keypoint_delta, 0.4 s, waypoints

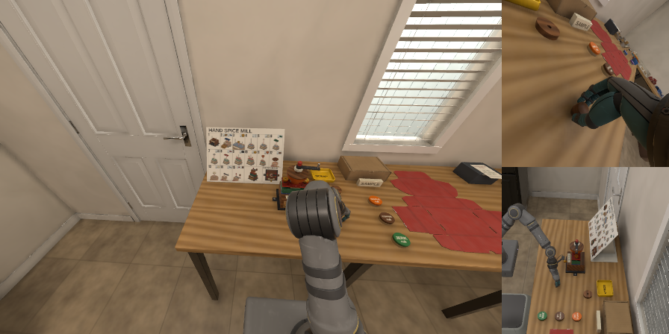R 374 638 424, 0 100 1, 98 0 20, 19, tips 13 22 104, 20 53 106, 5 54 106. Base. Camera 662, 0 63 78, 100 0 0

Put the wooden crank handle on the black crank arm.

R500492501514500501484500495t501516495i498490497m499490496 B500500500
